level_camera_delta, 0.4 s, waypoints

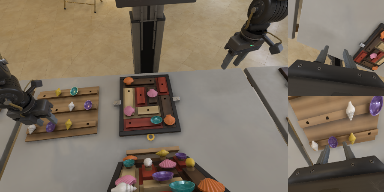R -368 529 224, 1 100 0, 99 -1 15, 43. L 344 412 419, 0 100 0, -95 0 -32, 47. Camera 1393, 1 84 54, 100 -1 0

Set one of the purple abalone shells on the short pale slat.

R488511499500501500500 L500500500500500500500
